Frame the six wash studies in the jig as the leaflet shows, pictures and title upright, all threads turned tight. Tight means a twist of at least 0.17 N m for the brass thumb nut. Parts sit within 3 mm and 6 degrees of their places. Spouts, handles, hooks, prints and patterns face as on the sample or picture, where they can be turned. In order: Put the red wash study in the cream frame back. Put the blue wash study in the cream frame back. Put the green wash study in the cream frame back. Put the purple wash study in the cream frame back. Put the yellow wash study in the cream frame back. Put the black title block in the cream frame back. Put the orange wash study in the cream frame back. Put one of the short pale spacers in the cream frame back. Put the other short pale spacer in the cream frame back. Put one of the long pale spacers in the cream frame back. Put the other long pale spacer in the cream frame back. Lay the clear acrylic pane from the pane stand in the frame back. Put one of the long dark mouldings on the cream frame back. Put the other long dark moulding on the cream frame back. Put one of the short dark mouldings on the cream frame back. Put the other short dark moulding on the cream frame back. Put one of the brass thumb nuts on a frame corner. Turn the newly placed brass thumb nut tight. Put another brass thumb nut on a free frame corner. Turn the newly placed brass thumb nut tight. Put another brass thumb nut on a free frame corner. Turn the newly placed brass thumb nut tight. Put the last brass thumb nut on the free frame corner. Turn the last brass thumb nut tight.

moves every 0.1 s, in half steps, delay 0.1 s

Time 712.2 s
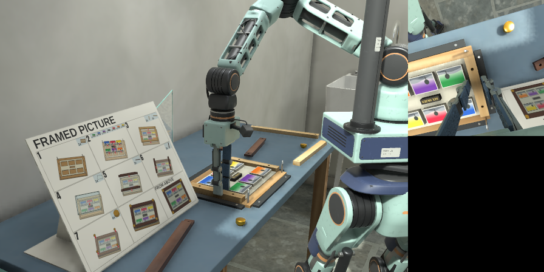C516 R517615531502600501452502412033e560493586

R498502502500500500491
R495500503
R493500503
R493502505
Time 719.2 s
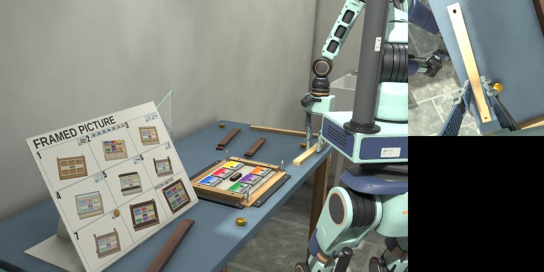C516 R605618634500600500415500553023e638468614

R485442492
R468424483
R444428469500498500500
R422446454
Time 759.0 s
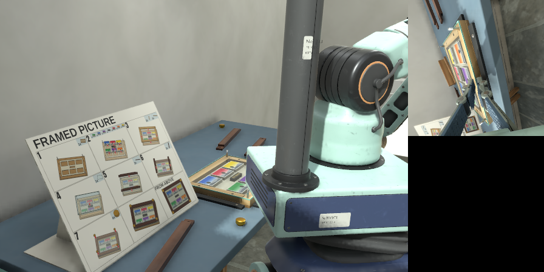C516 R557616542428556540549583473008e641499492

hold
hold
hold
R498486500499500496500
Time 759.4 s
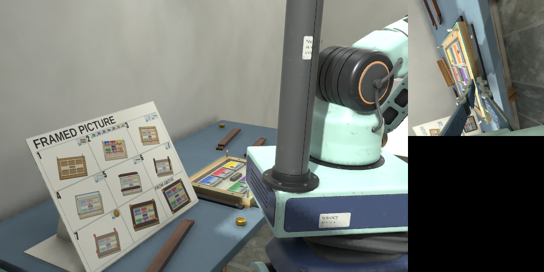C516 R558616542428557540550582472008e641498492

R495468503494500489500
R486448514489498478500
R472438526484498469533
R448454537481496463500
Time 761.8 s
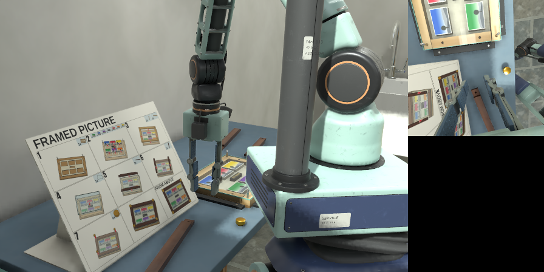C516 R503603500500600501593500464041e521453468

R457500395498494500500
R457500393500494500500
R461500393
R463502393498496502500
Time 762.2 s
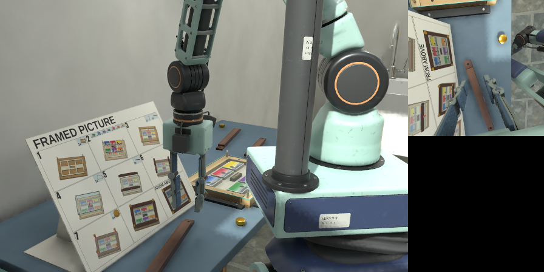C516 R493603477500600501595500468041e518453452

R465504398498494502500
R468518414498494500500
R476532432498496500500
R486536457
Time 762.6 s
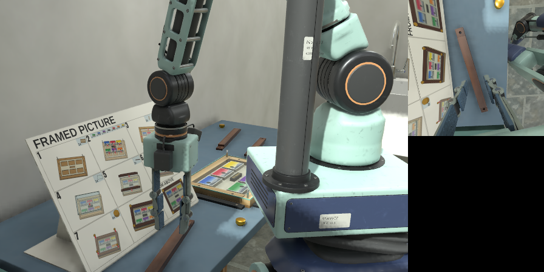C516 R486607457500600501596500472041e514456441

R495528481
R499516494
hold
hold
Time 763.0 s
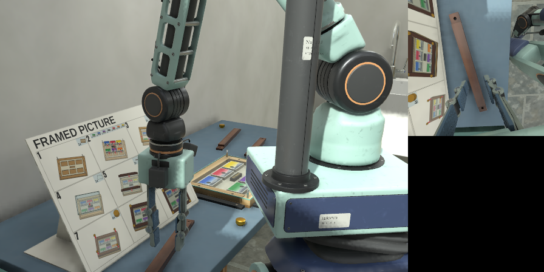C516 R485611455500600500596500472041e511458441

hold
hold
R495506503
R491514507500498500500
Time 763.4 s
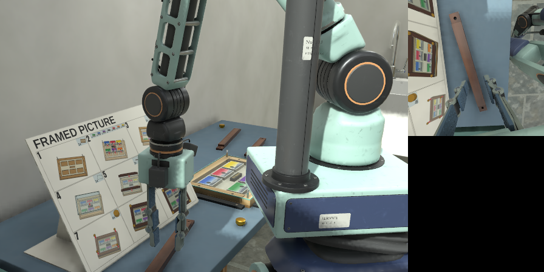C516 R485612455500600500596500472041e510459442

R491526507
R496532501
R500526500
R500516500
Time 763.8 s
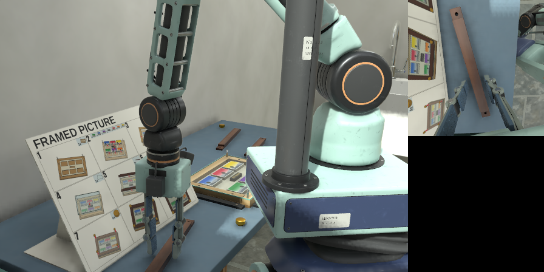C516 R484617456500600500596500473041e505463444

R500508500
hold
hold
R500500500500500500472
hold
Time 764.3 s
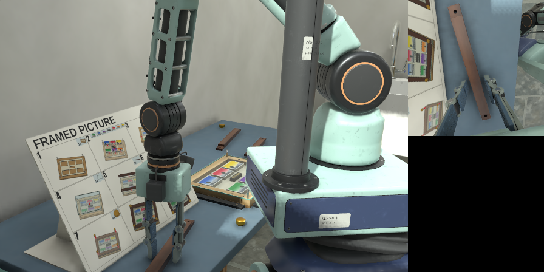C516 R484618456500600500596500473041e504464445

hold
hold
hold
hold
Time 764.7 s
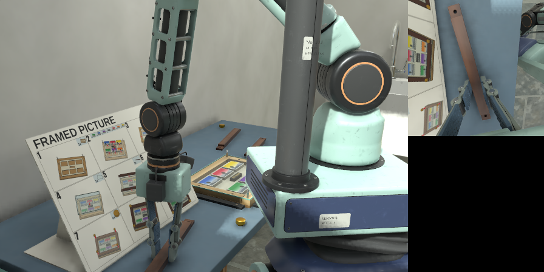C516 R484619456500600500596500473024e504464445

hold
hold
R500484502
R501466504
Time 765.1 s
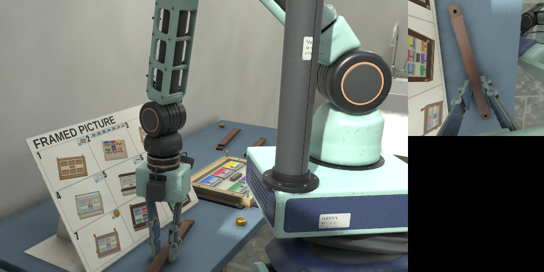C516 R484617456500600500596500473023e505463445

R509440520500502500500
R516422541500504500500
R528432567500504500500
R541456591502506498500
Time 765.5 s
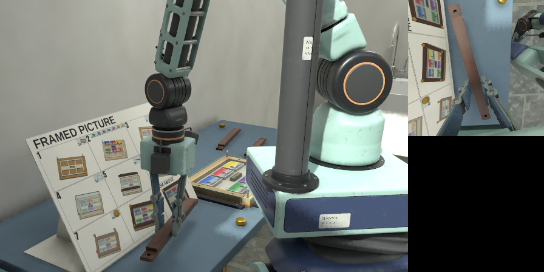C516 R488603464499600500596501470023e518453445

R551480609502508498500
R558494616500508498500
R564500615502508500500
R568500611502508500500
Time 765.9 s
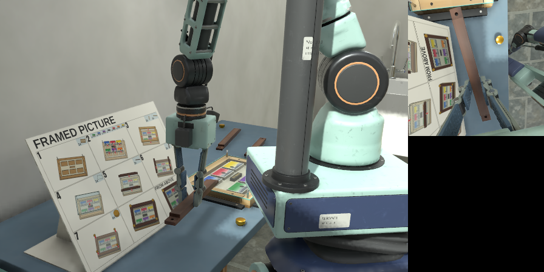C516 R500600489499600500594501465023e523450461

R573500608502508498500
R575502606502508498500
R580502603502508498500
R584500601502508500500
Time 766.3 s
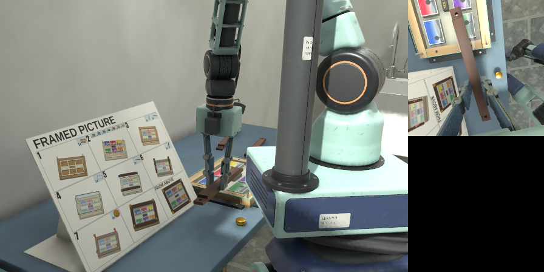C516 R517600512500600500591500459023e530451476

R589500596502508500500
R591500592502508498500
R587502584502508498500e527514550
R582502575502508498500e525516546
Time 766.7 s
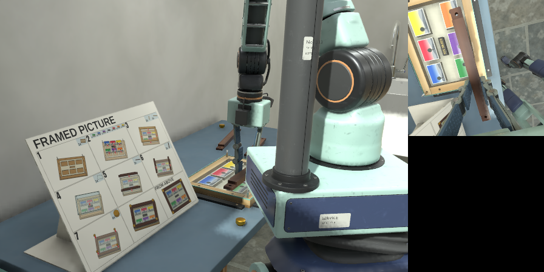C516 R537600532500600501589501454023e538454490

R563512554502506498500e522516542
R541520534502504500500e515518537
R520522517e506516527
R505518505e502510514
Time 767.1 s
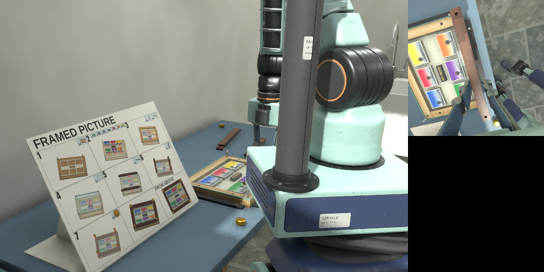C516 R548604541499600501587501451023e542457498

Re499506506
hold
hold
R500502500
hold
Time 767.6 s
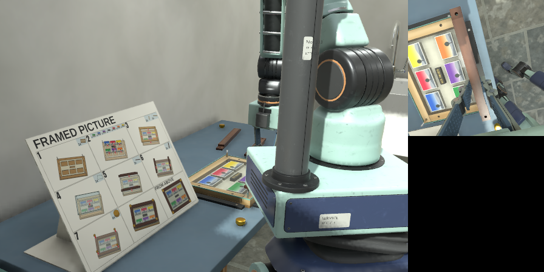C516 R548605541500600503587501451023e541458498

R500498500
R500494502498500500500
R497490504500500498500
R493488507504500499500
R493492507504500499500
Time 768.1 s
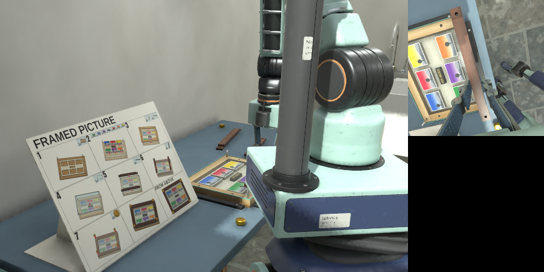C516 R547604541501600503587501451023e541457497

R497496504
hold
R500500502
hold
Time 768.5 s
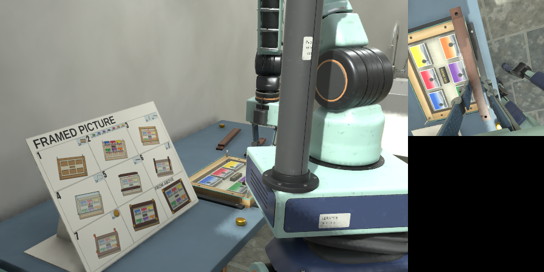C516 R546603542501600504587501451023e540457496

R500500500
hold
R500502500
R498506500500500498500
R500508500
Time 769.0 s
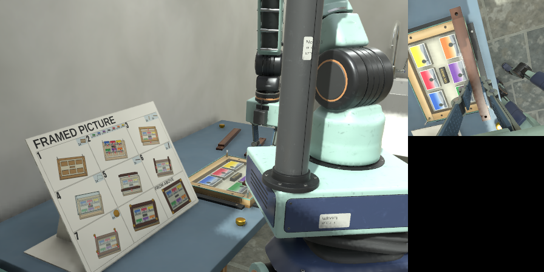C516 R546603542502600504587500451023e539457496

R500510500
R500510500
R500510500
R500510500
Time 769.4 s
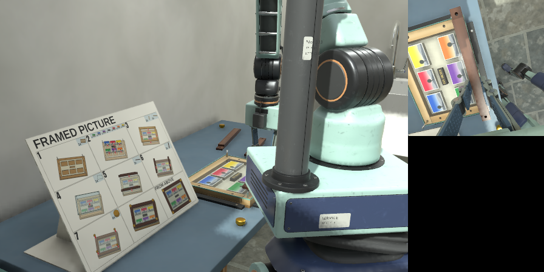C516 R546606542502600504587500451023e539459498

R500512500
R500512500
R502510498
R502510498
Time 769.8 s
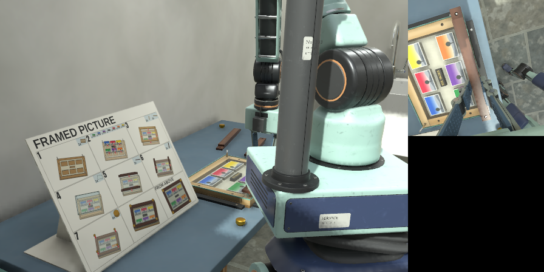C516 R547608542502600504587500451023e539460500

R500510500
R500510500
R500508500
R500504500
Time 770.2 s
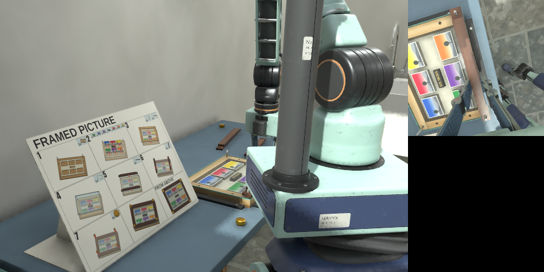C516 R547610542502600504587500451023e539462502

hold
hold
R500500500500500500510
R500500500500500500509
hold
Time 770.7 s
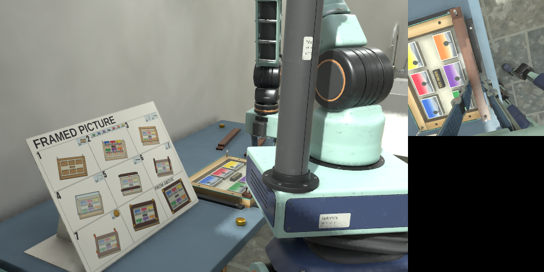C516 R547611542502600504587500451031e539462502

hold
hold
hold
R500486500
R497472504
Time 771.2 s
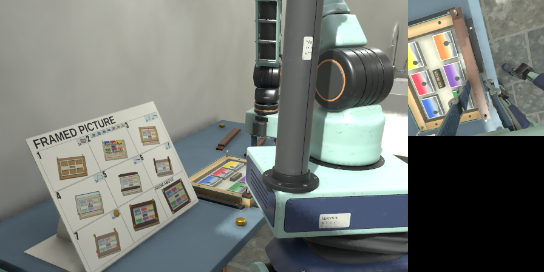C516 R547610542502600504587500451033e539461501

R485460516500498500500
R469456532500496500508
R449468555498494502500
R433486573498494502500
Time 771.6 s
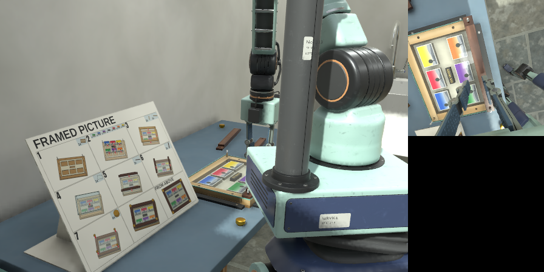C516 R540601549501600504589501454041e536459497

R423500586498492500500
R416502591498492500500
R412502592500492502500
R413502594500492502500
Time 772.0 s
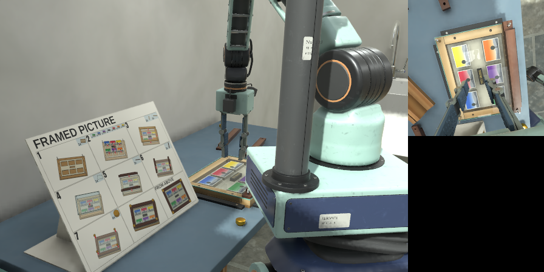C516 R522601569502600502591499459041e527471504

R413500594500492502500
R415502595499492504500
R417506595499492504500
R422514588499492504500
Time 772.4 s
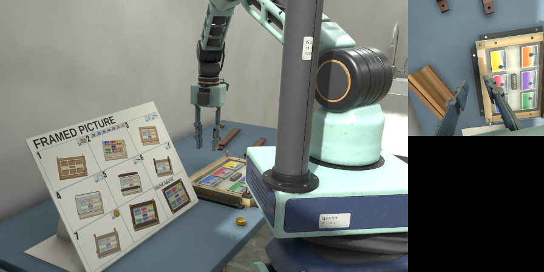C516 R504601589501600500594499465041e521489515

R437528570501494504500
R454540552502496502500
R473536532
R487526516
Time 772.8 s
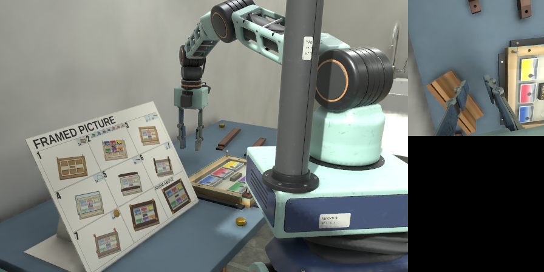C516 R493608600501600499595498468041e521510523

R497512506
hold
R500500500502498502500
hold
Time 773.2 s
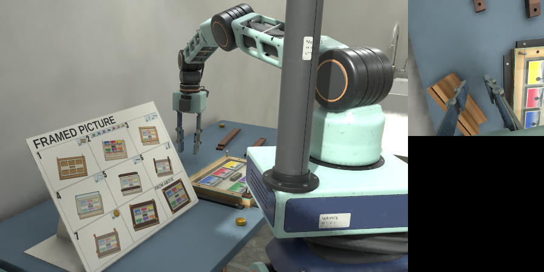C516 R493610600500600500595500469041e521511523

hold
hold
hold
B502498500
B507494500
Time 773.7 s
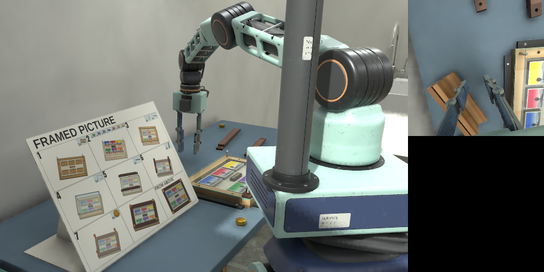C516 R493610601500600500595500469041e522510523

B515489500
B523483500
B529477500
B534472500
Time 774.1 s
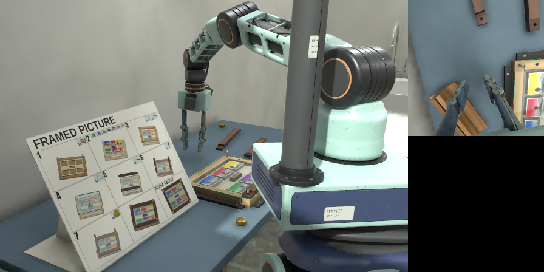C516 R499610611500600500595500469041e527510533

B539469499
B543467499
B545465500
B545465500
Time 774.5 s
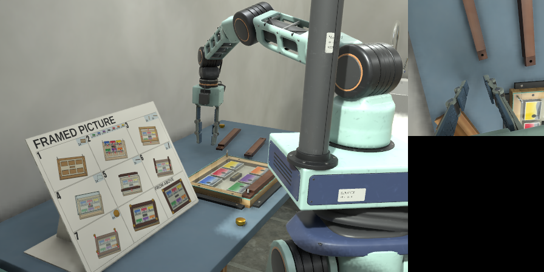C516 R511610631500600500595500469041e539510553

R500500500 B543466500
B541467500
B537470499
B533474499
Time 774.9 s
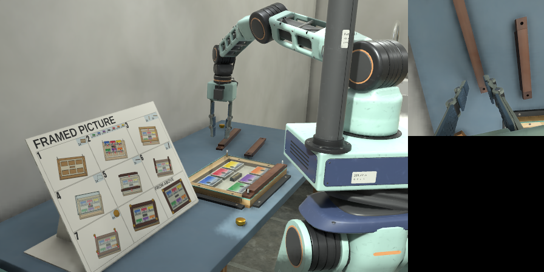C516 R523610651500600500595500469041e551511573

B527479500
B520485500
B512491500
B505496500
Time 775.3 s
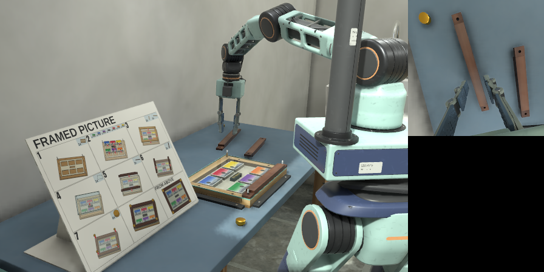C516 R529610661500600500595500469041e557511584

hold
hold
R495508493502498498500 B500500500
R494516487
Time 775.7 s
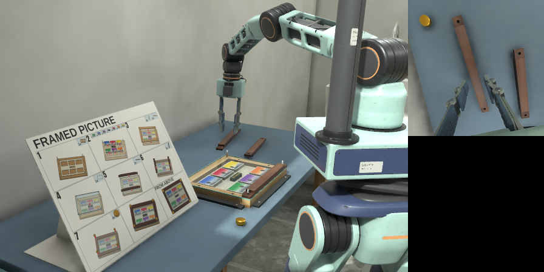C516 R529610661500600501595500469041e557510583

R494526489502498498500
R499534496
R500534500
R500520500
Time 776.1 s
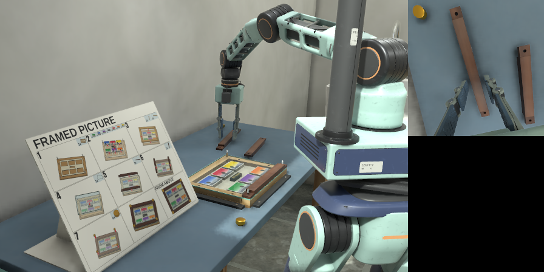C516 R528617659501600502595500470041e556513583

R500508500
R500502500
hold
R500500500500500500472
hold
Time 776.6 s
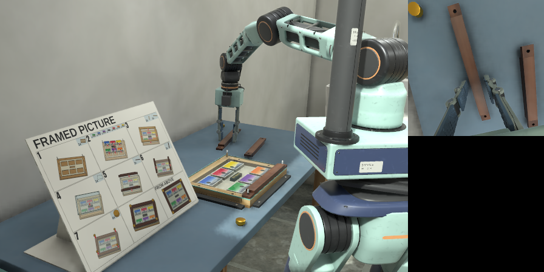C516 R528618659501600502595500470041e556513583

hold
hold
hold
hold
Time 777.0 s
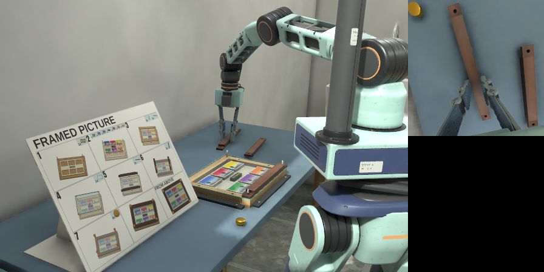C516 R528618659501600502595500470024e556513583

hold
hold
R500486500
R498468498
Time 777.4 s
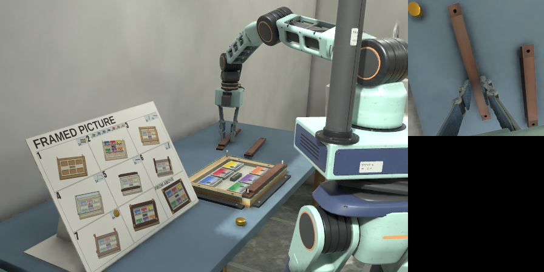C516 R528617659501600502595500470023e556513583

R496442483
R493424465500502500500
R485426439500504500500
R476444414498506498500
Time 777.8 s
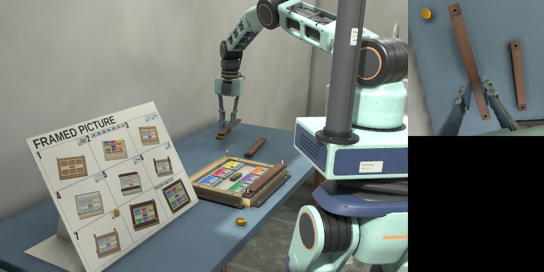C516 R526603652500600502595501468023e554496576

R471470393498506498500
R471488382498506498500
R472498379498506498500
R472500377498508500500
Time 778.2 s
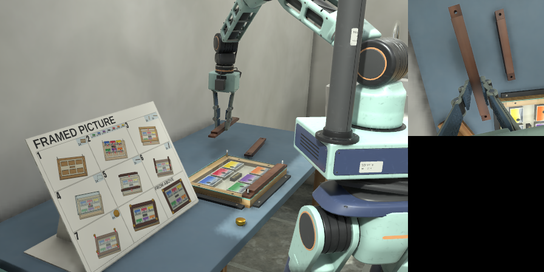C516 R520599628501600502593500464023e548479560

R472500379498508500500e479456426
R472498379496506499500
R470498378498506498500
R472500379498508498500
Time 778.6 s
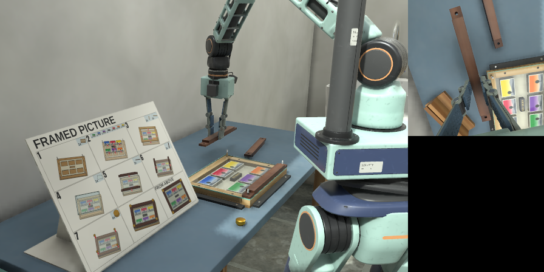C516 R513599601500600502591500459023e544470544

R472500379498508500500
R471500380498506500500
R475500393498506500500
R478502406498506500500
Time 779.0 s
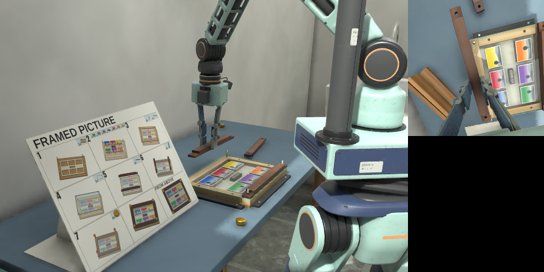C516 R507599575500600501589500454023e543464529

R484512431498504500500
R489520454498502500500
R495522477
R499516494
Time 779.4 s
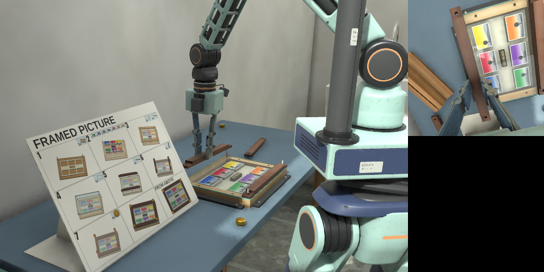C516 R504603564500600500588500452023e541465524

R500508500
R500502502500502500500
hold
R500500500
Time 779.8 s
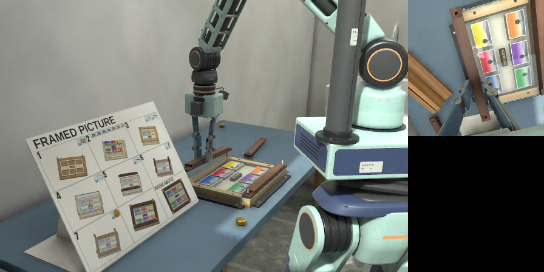C516 R504604564501600500587500451023e541465524

hold
R499502504
R501506508
R501508508500502502500
R500510502
R500512500498500502500
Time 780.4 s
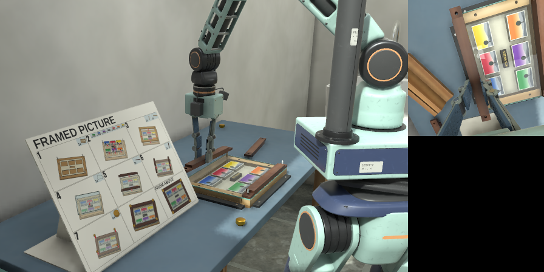C516 R504605566500600502587501450023e540466524

R500514500
R500516500
R500516500
R498514502
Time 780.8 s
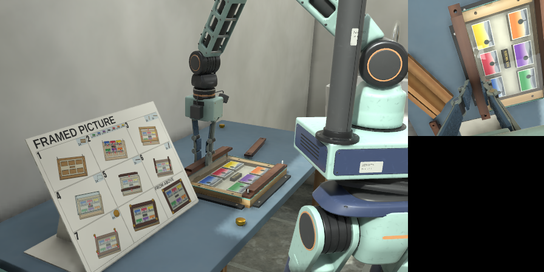C516 R504607566501600502587500451024e538468525

R498512502
R498512502
R498514502
R500514502
